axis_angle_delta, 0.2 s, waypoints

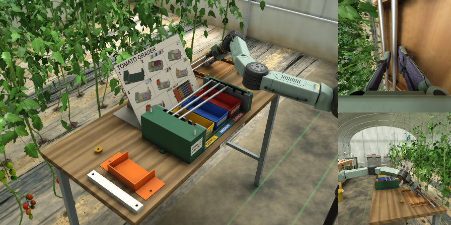R 987 -171 33, 67 0 -74, -74 0 -67, 19. Base. Camera 43 1311 957, 51 -62 -59, -77 -63 0

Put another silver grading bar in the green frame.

position: 0.0 0.0 0.0; gripper: 0.0
base: 0.0 0.0 0.0
